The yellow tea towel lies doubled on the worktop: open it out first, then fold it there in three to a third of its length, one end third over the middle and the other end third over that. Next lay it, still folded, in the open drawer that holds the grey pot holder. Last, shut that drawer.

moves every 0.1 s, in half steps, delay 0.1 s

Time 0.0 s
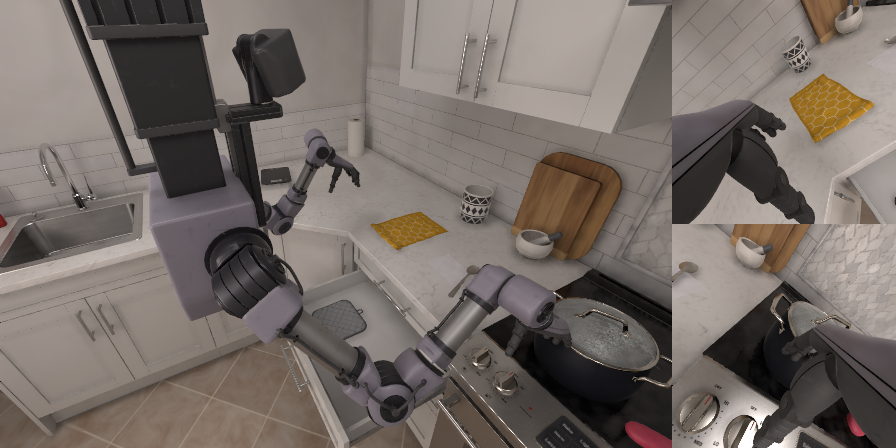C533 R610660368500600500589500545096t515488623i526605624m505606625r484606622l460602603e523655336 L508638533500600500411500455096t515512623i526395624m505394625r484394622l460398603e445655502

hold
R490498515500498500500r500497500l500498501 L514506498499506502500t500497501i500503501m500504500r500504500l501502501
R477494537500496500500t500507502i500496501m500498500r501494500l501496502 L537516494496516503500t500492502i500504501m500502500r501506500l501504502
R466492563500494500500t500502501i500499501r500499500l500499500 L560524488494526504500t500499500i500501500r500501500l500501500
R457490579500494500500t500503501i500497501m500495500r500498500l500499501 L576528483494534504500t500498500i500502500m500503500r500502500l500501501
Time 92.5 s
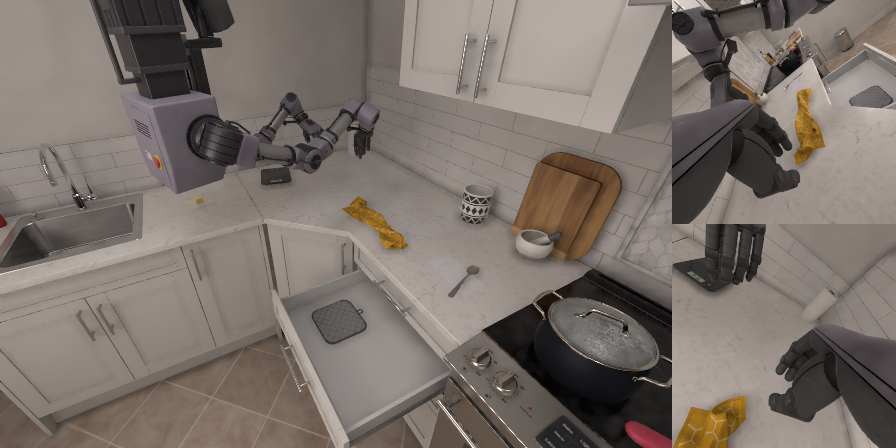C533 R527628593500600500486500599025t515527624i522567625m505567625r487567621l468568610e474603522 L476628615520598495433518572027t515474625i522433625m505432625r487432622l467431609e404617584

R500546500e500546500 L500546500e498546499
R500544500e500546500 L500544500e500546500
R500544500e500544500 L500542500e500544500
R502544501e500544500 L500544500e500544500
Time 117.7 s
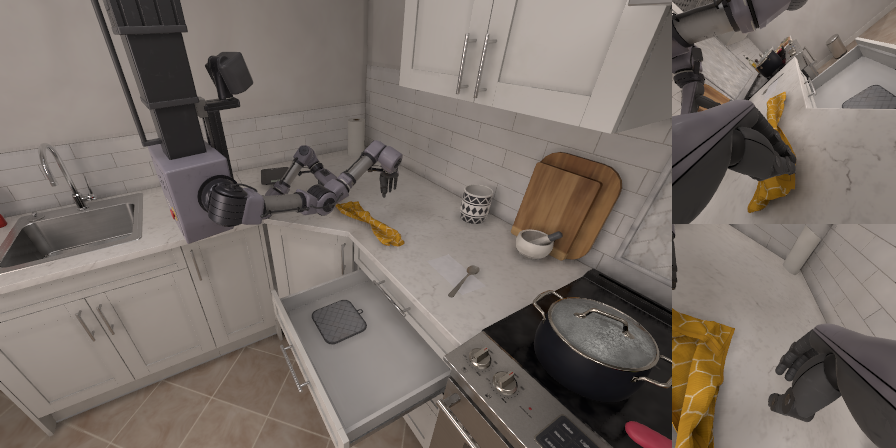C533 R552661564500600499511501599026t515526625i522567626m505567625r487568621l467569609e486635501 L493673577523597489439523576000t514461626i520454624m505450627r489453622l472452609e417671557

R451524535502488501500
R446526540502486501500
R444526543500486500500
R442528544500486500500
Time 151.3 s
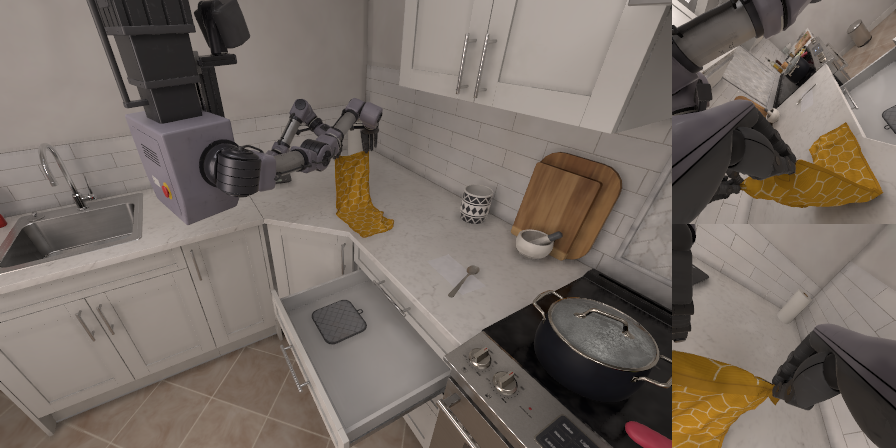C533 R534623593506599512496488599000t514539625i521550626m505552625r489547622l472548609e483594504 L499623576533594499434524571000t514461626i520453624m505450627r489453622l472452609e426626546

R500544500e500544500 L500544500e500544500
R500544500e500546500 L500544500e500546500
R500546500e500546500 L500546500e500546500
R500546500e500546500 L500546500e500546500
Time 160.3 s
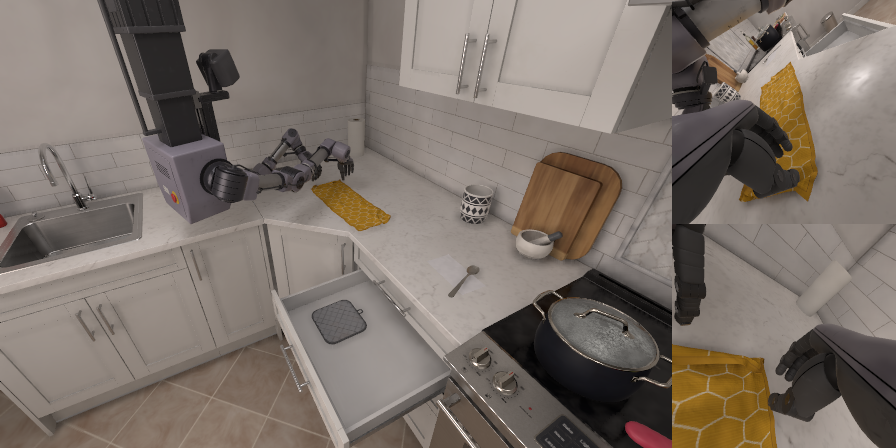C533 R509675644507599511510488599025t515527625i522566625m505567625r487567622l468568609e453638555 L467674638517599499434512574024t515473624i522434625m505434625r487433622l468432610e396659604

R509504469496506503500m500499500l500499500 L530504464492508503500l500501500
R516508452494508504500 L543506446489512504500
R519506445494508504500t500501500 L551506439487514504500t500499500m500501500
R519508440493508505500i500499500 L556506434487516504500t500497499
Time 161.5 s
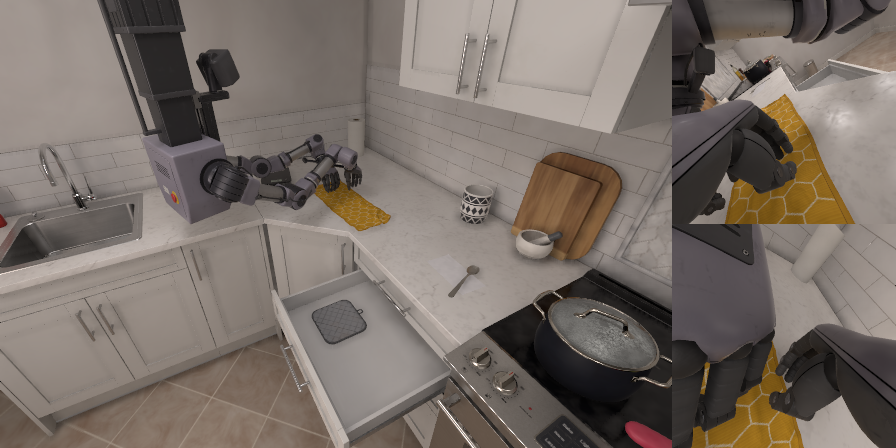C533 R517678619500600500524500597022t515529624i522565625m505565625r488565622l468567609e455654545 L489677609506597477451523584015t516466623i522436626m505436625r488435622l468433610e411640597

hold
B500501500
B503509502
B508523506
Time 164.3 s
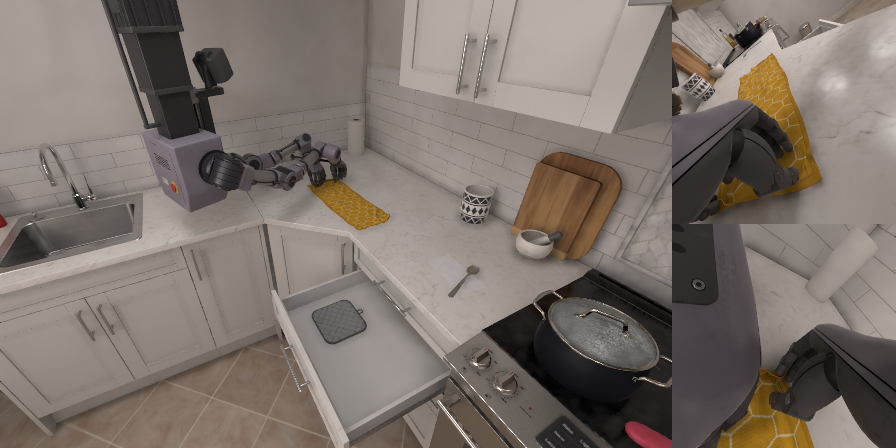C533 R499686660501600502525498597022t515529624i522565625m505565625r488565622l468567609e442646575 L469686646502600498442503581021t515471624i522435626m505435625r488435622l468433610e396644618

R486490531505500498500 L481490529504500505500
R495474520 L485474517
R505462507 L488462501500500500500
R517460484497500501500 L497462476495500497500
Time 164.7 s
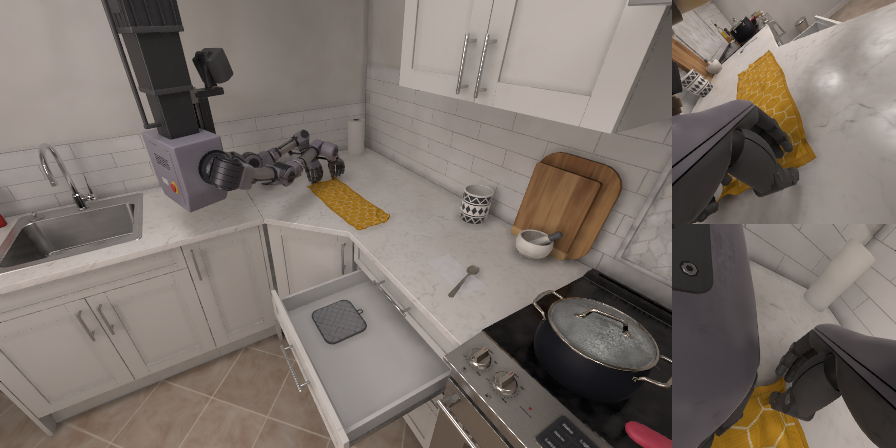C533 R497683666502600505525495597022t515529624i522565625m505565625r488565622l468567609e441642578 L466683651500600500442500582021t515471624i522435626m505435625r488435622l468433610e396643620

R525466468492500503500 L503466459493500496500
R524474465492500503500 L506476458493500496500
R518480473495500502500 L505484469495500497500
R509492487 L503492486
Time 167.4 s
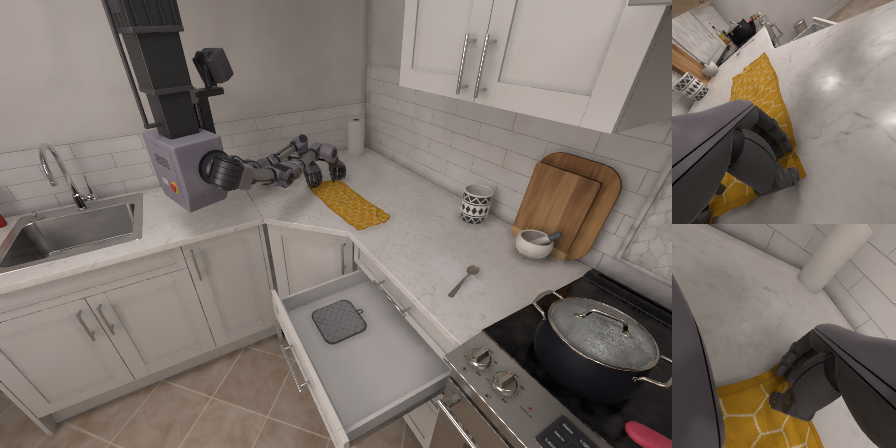C533 R498688663500600500538500593022t515529624i522565625m505565625r488566622l468567609e440643577 L465687645501600500443501582021t516471624i522435625m505435625r488434622l468433610e395651615

Rt500503500i500498500m500497500r500496500l501497500 Lt499497500i500504500m500503500r500504500l501504500
R498508495t500504500i500497500m500496500r500495500l501496500 L499506497t499496500m500504500r500506500l501505500
R496508494r500494500l501496500 Li500505500m500504500l501506500
Rt500504500i500497500m500496500r501494500l501496500 L500508496t500496500i500505500m500504500r501506500l501506500
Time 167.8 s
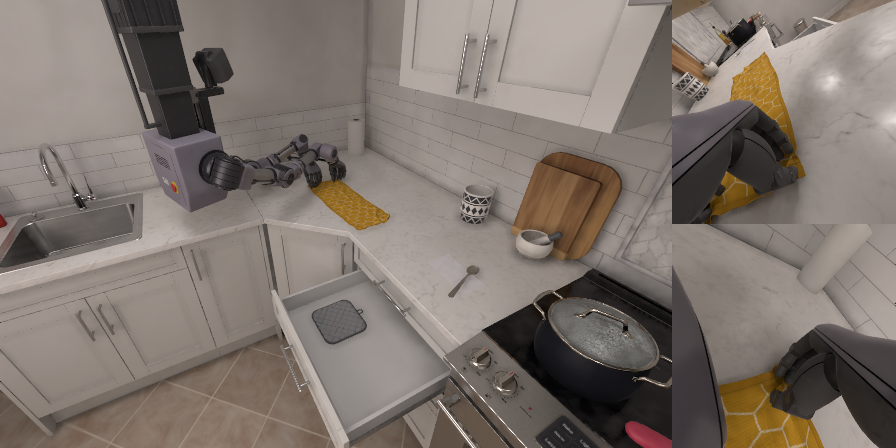C533 R498688662500600500538500593015t515532624i522562625m505562625r488561622l469563609e439644577 L465687645501600500443501582014t515468624i522439625m505439625r488439622l469438610e395651614

R496508495i500497500m500496500r501494500l501496500 L500506496t500496500i500505500m500504500r501506500l501506500
R495508493t500503500m500496500r501494500l501496500 L500506496t500496500i499505500m500505500r501506500l501506500
R495508493t500504500i500497500m500496500r501494500l501496500 L500506496t500496500i499505500m500505500r501506500l501506500
Ri500497501m500496501r501494500l501496500 Lt500496500i499506500m500505500r501506500l501506500
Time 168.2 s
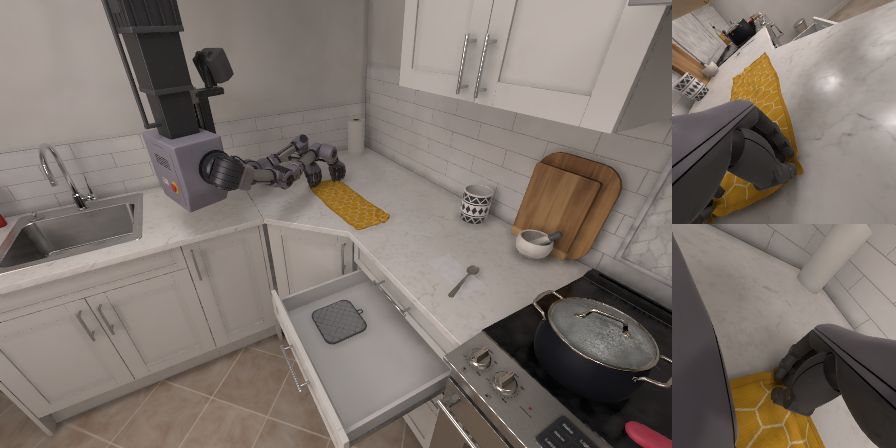C533 R497688662500600500538500593007t515536624i521559625m505557625r489554622l470558609e439645577 L466687644501600500443501582004t515464624i521445626m505444625r489447622l470446610e395650614

R496508495t500503501i500497501m500496501r501494499l501496500 L499506497t500496500i499506499m500505500r501506499l501506499
Rt500504500i500496500m500495500r500495499l501496500 Lt500495500i499506498m500505500
Rt500505500i499494500m500495500l501496500 Lt500495500m500505500
Rt500506500m500495500l501496500 Lm500505500r500501500
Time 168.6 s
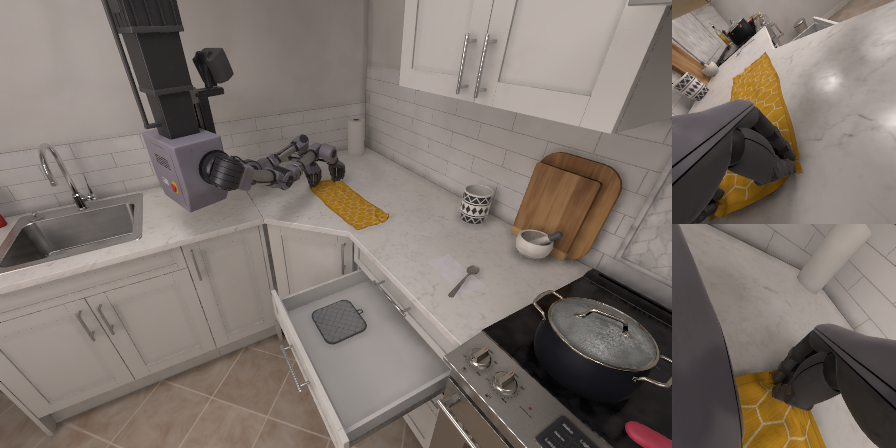C533 R497687662500600500538500593000t515539625i521554625m505551625r489548621l471553609e439646576 L466687644501600500443501582000t515461625i521449625m505449626r489452621l472452609e395650614

Rt500506500i499494499m500496500l501496500 Lt501491497i500505499m500503499
Rt500507500i500495499 Lt502483493i499509497m500504497
Rt501507497i500495498m500498499 Lt503477490i499512495m500506496
Rt502516494i499490496m500495498
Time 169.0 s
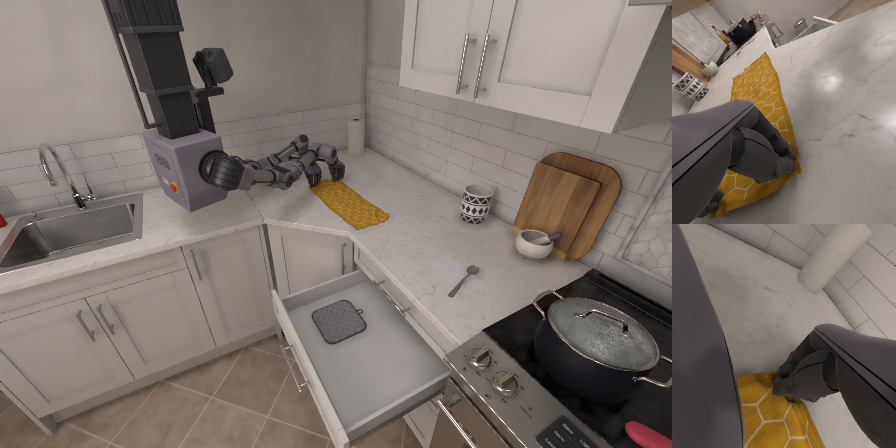C533 R497687662500600500538500593000t515542626i521551626m505548626r489547621l472549609e439646577 L466687644501600500443501582000t514458624i521451625m505450626r489453621l472452609e395650614

Rt503524490i499487495m500494497 Lt503480492
Rt503525490i499487495m500494497
R500504496 L499500497
R502492492 L499490493496498500500
R503476490 L503474490493498496500
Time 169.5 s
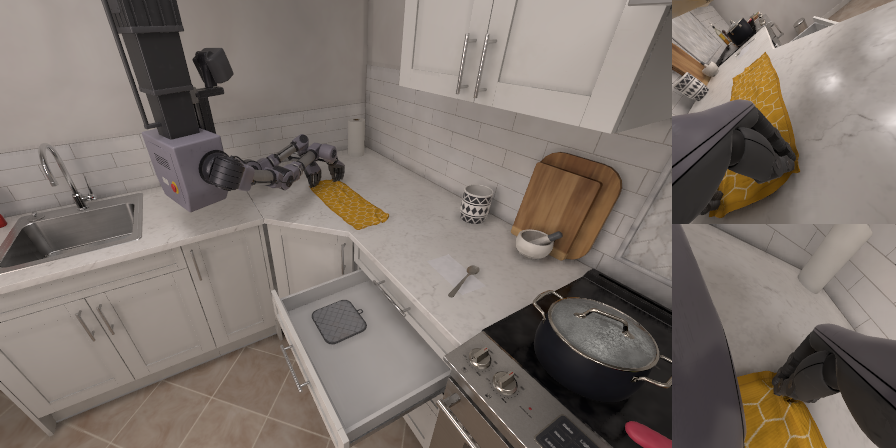C533 R497687661500600500538500593000t514543625i521549625m505547625r489547621l472549609e439646576 L466687644501600500443501582000t514457624i521451625m505450626r489453621l472452609e395650614

R505460489 L505462489491500495500
R508454488 L507456490491500495500
R508452488 L507454490492500494500
R505462489 L505462491492500494500
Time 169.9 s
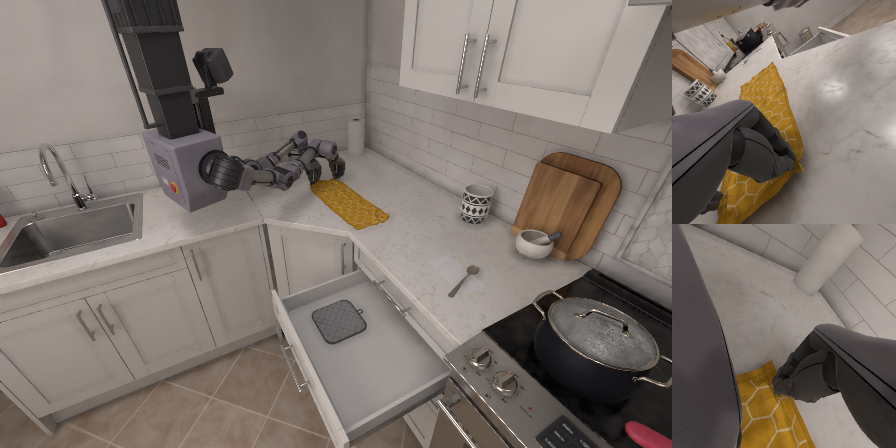C533 R498681659500600500538500593000t514543625i521550625m505547625r489547621l472549609e439646576 L467680641503600494442507581000t514457624i521450625m505450626r489453621l472452609e395649614

R504474493 L503472495
R503484495t501500499i500501500m500504500r500504500l499503500 L502484496496500498500
hold
hold
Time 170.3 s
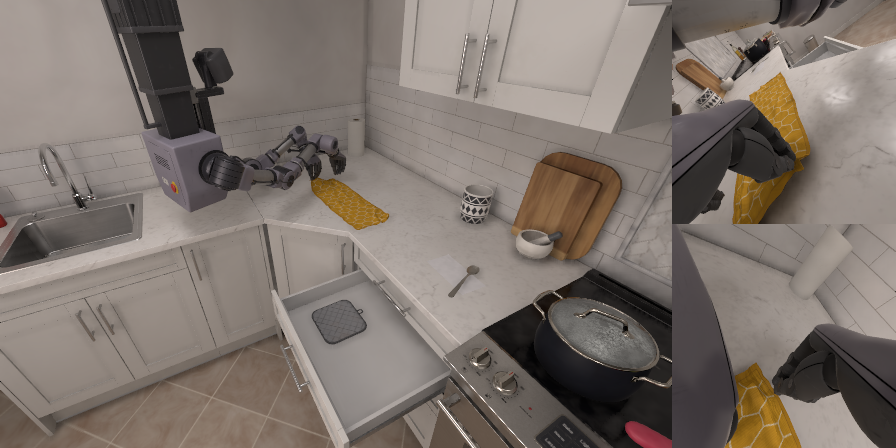C533 R499674657500600500538500593000t514543625i521551626m505548625r489548621l471549609e440645576 L468674640507599490443512581000t514457624i521450625m505450626r489453621l472452609e396649615

Rt501506498i500496498m500500499
Rt501506499i500497499m500499500
Ri500497499m500499500
hold
Rt500502499i500498499m500500499
Rt500501499
Rt500502499
Rt501505498i500497499m500499500
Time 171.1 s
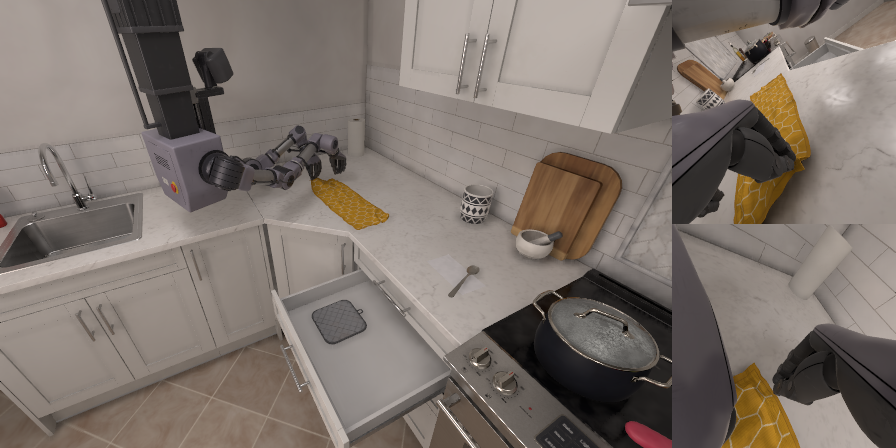C533 R499674657500600500538500593000t514542625i521552626m505551625r489551621l471552609e440645576 L468674640507599490443512581000t514457624i521450625m505450626r489453621l472452609e396649615

R499502502t501504498l500501500 L499504502
R500504504500496500500t500500499i500501500m500502500r500503500l499503500 L499512506503500504500
R499506506500492500500t500497500i500502500m500503500r500504500l499504500 L498520508506500505500
R500508509500490500500t500493500i501507500m500507500r499507500l499505500 L499526511509500505500
R499510511500488500500t500496501i500503500m500504501r500503500l499503500 L500532513509500505500
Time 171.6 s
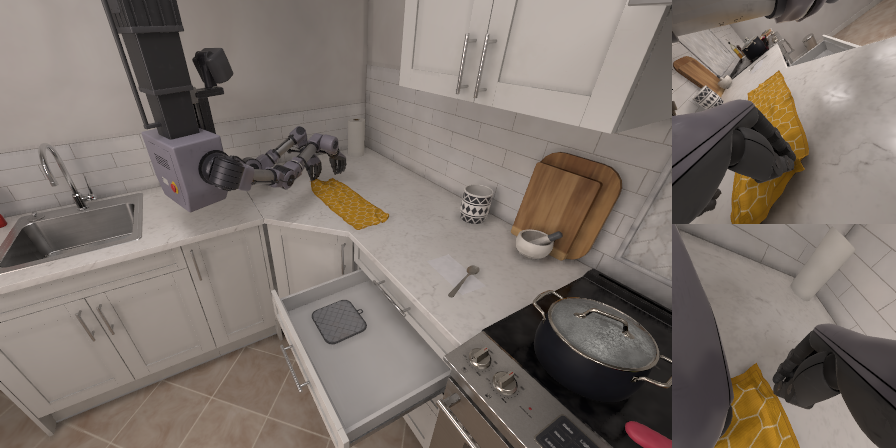C533 R499675658500600500535500594000t514541624i521553626m505552625r489553621l470554609e440645576 L467676641505600492442509581000t514457624i521450625m505450626r489453621l472452609e396648615

R499512511500488500500t500495501i500504500m500505501r500505500l499505500 L498534517510500507500
R499510511502490501500m500503500r500502500l499503500 L499528515508500506500
R498506508502494501500t501495500i500505500m500505500r500505500l499505500 L498520508505500503500
R498506504500496500500t501493500i501508500m500508500r499507500l499507500 L497512505504500502500
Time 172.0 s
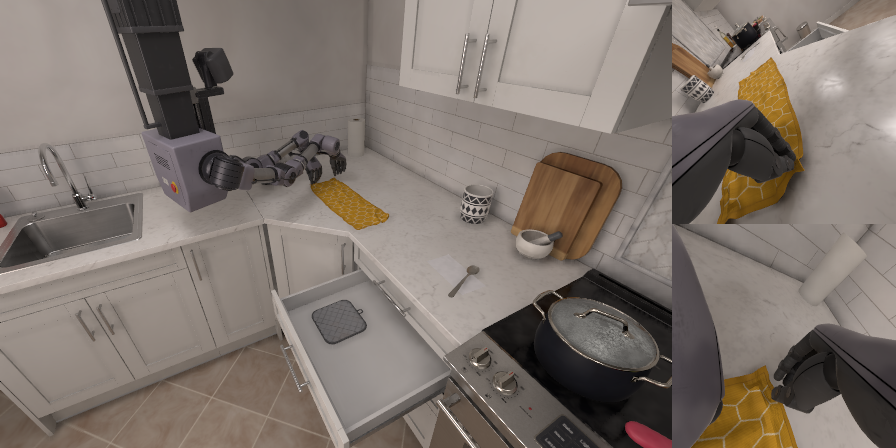C533 R499677660500600500527500596008t514535625i521558625m505558626r488559621l469560609e442642577 L467683644501600498442502582000t514457624i521450625m505450626r489453621l472452609e396647616

Rt500492500i501508500m500508500r499509500l498508500 L499506502
hold
hold
R500500500i500501500m500501500
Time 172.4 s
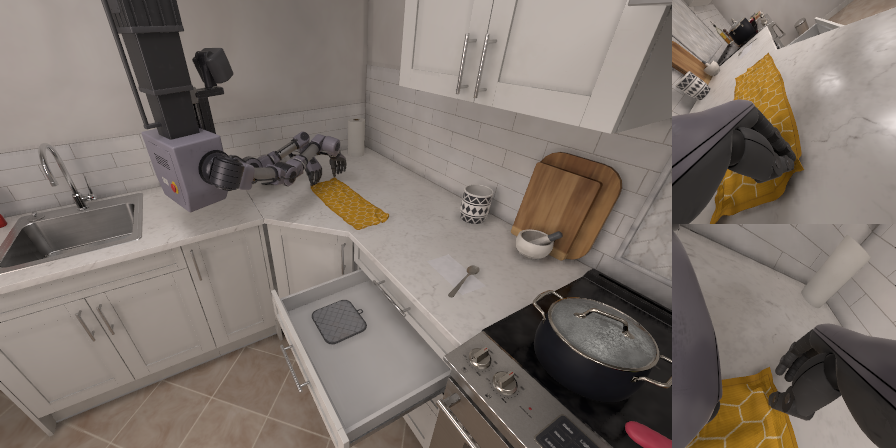C533 R499678661500600500526500597025t515527625i522567625m505567625r487568621l467568609e442641577 L467684645500600500442500582000t514457624i521450625m505450626r489453621l472452609e396647615

R498504499500498500500
R496510498500494500500
R493520496500492500500
R490528497500490500500
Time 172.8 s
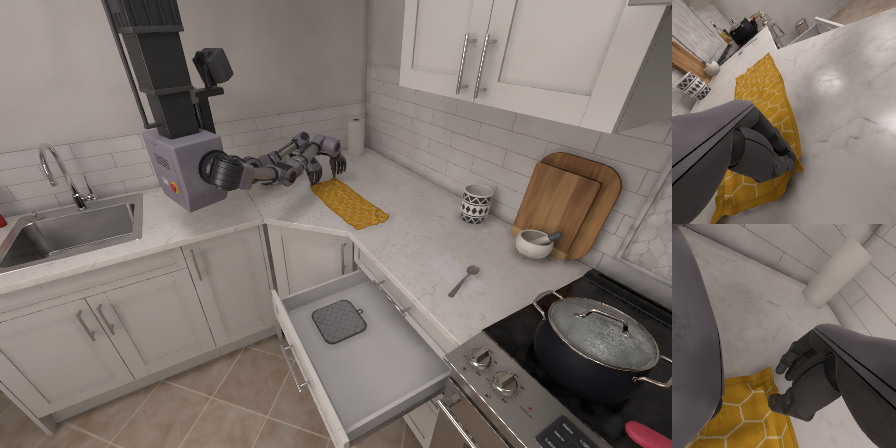C533 R498679660500600500523500597027t515526625i522568625m505568625r487569621l467569609e442642576 L467684645500600500442500582000t514457624i521450625m505450626r489453621l472452609e396647615

R492530498500490500500
R496526498
R498524499
R500518500
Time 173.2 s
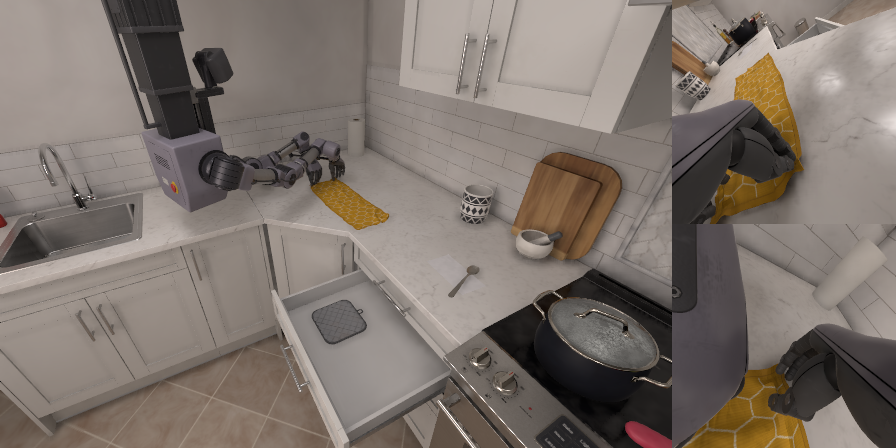C533 R497684660500600500518500598027t515526625i522568625m505568625r487569621l467569609e442644576 L467684645500600500442500582000t514457624i521450625m505450626r489453621l472452609e396647615

R500510500
hold
hold
hold
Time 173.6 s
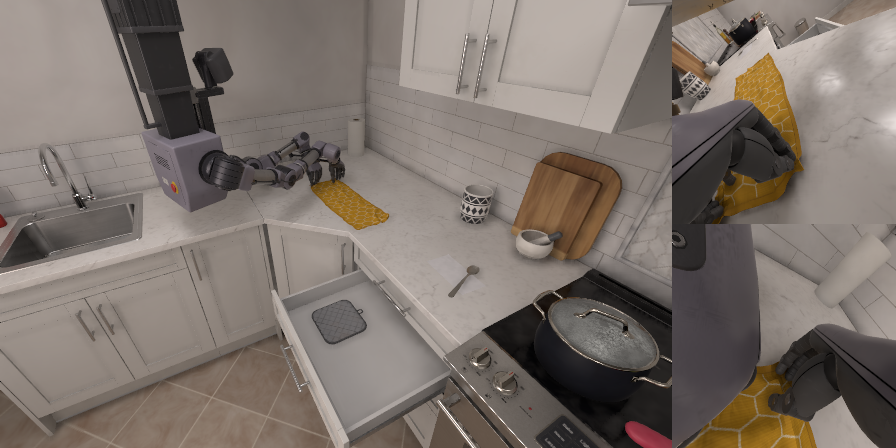C533 R497687660500600500518500598027t515526625i522568625m505568625r487569621l467569609e442645576 L467684645500600500442500582000t514457624i521450625m505450626r489453621l472452609e396647615

hold
R500504500
R500506500
R500508500
R500506500
R500508500
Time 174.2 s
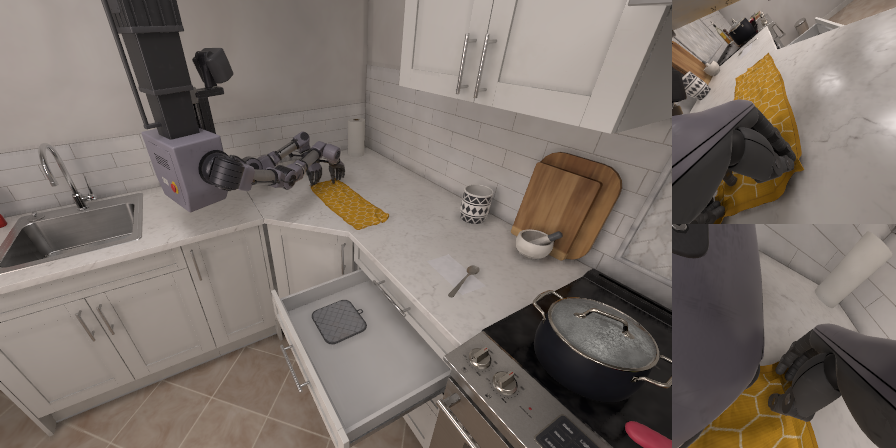C533 R497687660500600500518500598027t515526625i522568625m505568625r487569621l467569609e442645575 L467684645500600500442500582000t514457624i521450625m505450626r489453621l472452609e396647615

R499510497t500505500i500497500m500497500r500498500l501497500
R499510497t500507500i500495500m500495500r500496500l501496500
Ri499495500m500495500l501496500
Rt500507499i499494500m500495500r500496500l501496500
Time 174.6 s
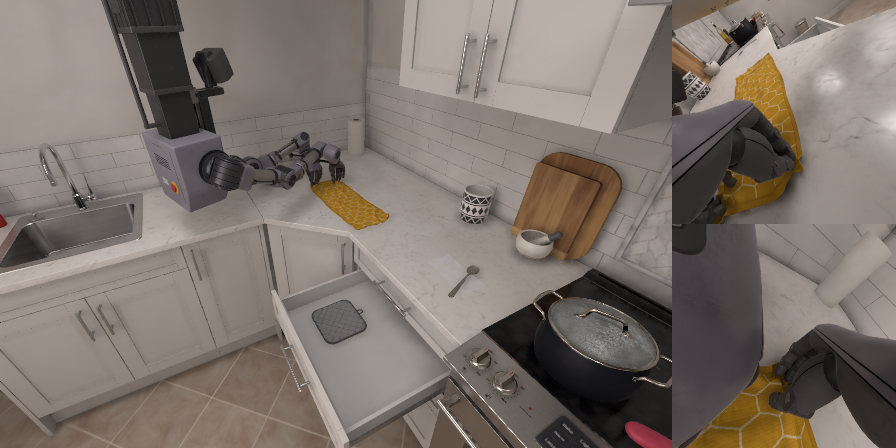C533 R497687660500600500518500598020t515529625i522564626m505564625r488566621l468566609e442645575 L467684645500600500442500582000t514457624i521450625m505450626r489453621l472452609e396647615

R498508499t500507499i499494500m500495500r500496500l501496500
Ri499494500m500495500r500496500l501496500
Rt501504500i499494500m500495500r500496500l501496500
Rt501504500i499494500m500495500r500496500l501496500
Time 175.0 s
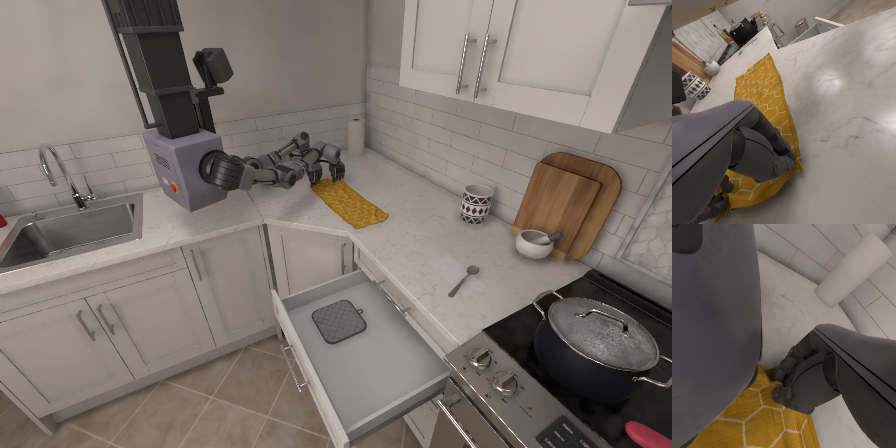C533 R497687661500600500518500598007t515536624i521557626m505558625r488561621l469561609e442644576 L467684645500600500442500582000t514457624i521450625m505450626r489453621l472452609e396647615

R498510495499500502500t500504500i499494499m500495500r500496500l501496500
Rt500505500i499493499m500495500r500496500l501496500
Rt500505500m500495500r500496500l501495500
Rm500495500r500496500l501495500
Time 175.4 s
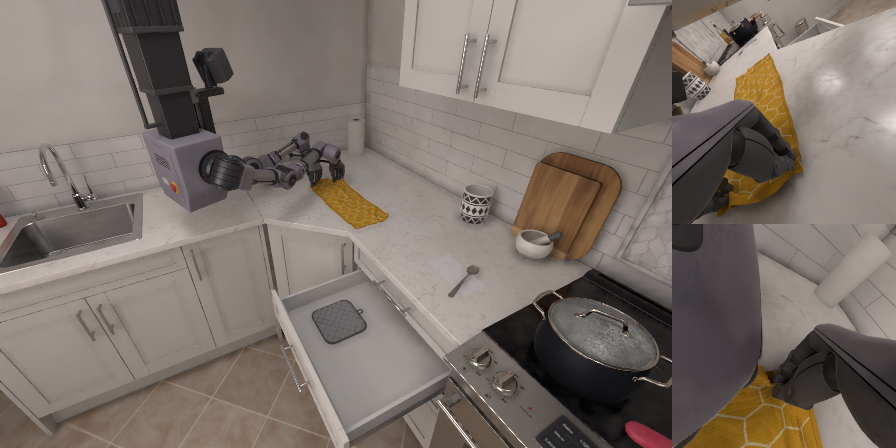C533 R497687660500600500518500598000t515539625i521552626m505552626r488556621l470555609e442645575 L467684645500600500442500582000t514457624i521450625m505450626r489453621l472452609e396647615

Rt501507498m500498499r501494500l501494500
Rt501515495i499490497m500496498r501493500
R497510496t502523491i499486495m500494497
Rt503524490i499485494
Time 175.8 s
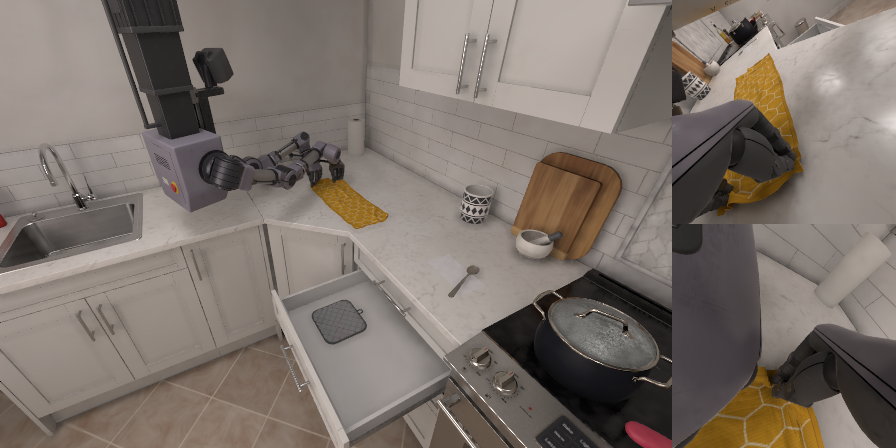C533 R497687660500600500518500598000t515539625i521552626m505551626r489549622l471549609e442645575 L467684645500600500442500582000t514457624i521450625m505450626r489453621l472452609e396647615

hold
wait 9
R501500494 L499492497498500499500
R503490490 L499484493496500495500
R505474489500502500500 L500476491494500495500
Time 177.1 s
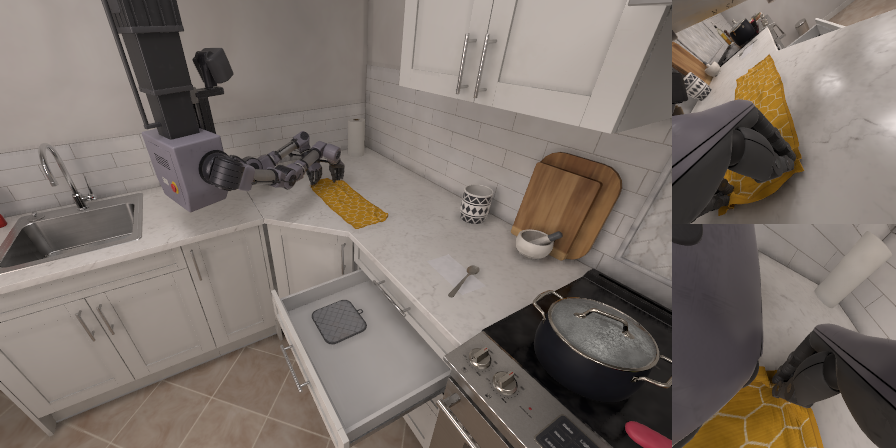C533 R497687660500600500518500598000t515539625i521552626m505551626r489547621l472549609e442645575 L467683644500600499442501582000t514457624i521450625m505450626r489453621l472452609e396647615

R507460490 L501472489492500494500
R507456490500502500500 L501468489492500494500
R507458490 L502468487491500495500
R505470491499502502500 L501476489493500496500
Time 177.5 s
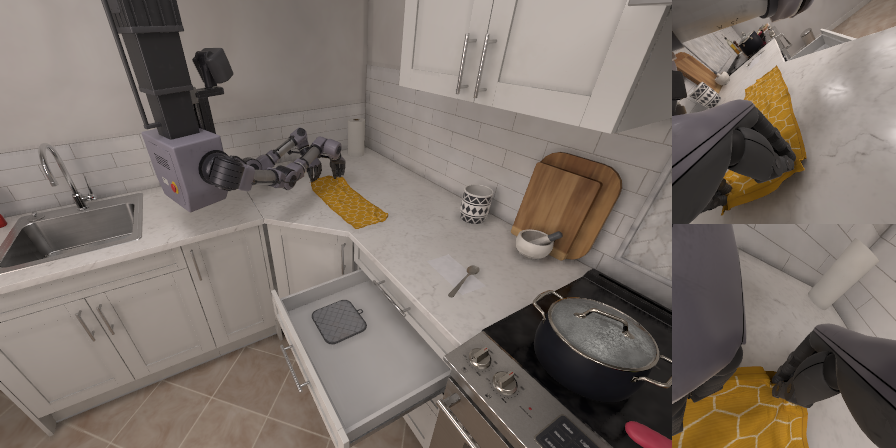C533 R498678657500600500520500598000t515539625i521552626m505551626r489547621l472549609e443645575 L467676641505600493442509581000t514457624i521450625m505450626r489453621l472452609e396648615

R505480496 L501486494495498497500
R501490498 L499494497
L500498500498500499500
R500500500
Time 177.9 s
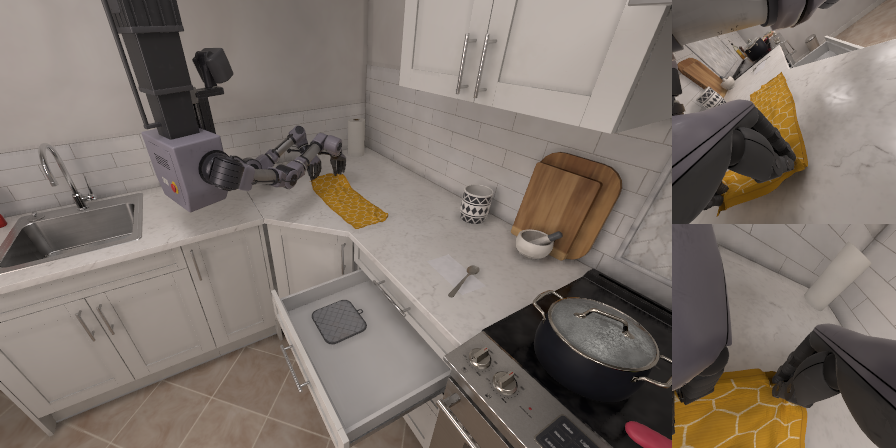C533 R499676657499600500520500598000t515539625i521552626m505551626r489547621l472549609e443644575 L467674641506599490442511581000t514457624i521450625m505450626r489453621l472452609e395649615

hold
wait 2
R498500499 L498500499 B499499500
B496492499
B492478496
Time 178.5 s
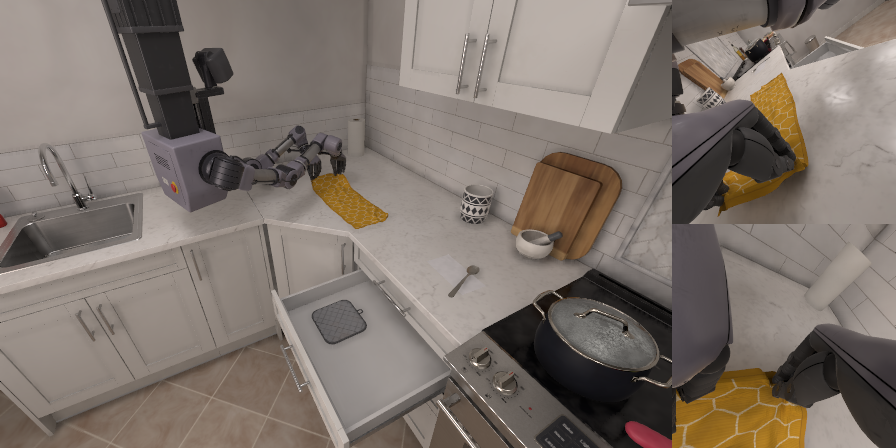C533 R499676656499600500520500598000t515539625i521552626m505551626r489547621l472549609e443644575 L467674641507599490442512581000t514457624i521450625m505450626r489453621l472452609e395649616

R503502495 B487464494
B484453492
B482447491
B482446491
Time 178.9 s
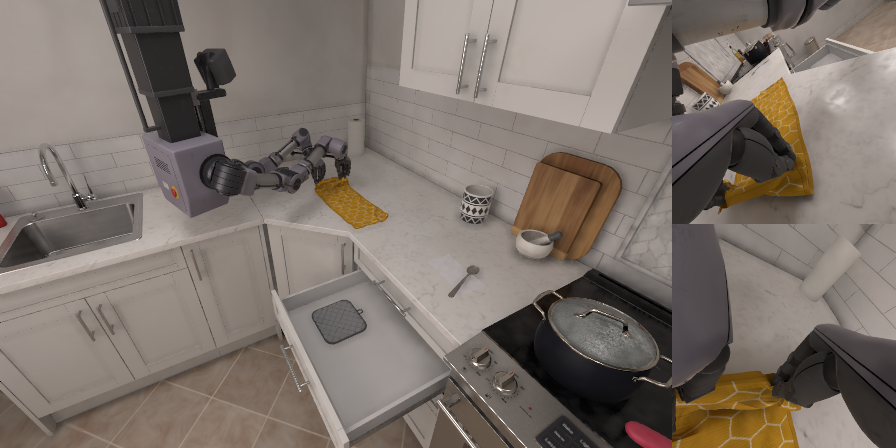C533 R507676642499600500522500598000t515539625i521552626m505551626r489547621l472549609e450644561 L475674626507599490444512582000t514457624i521450625m505450626r489453621l472452609e402649603

B484451493
B488463494
B493478496
hold
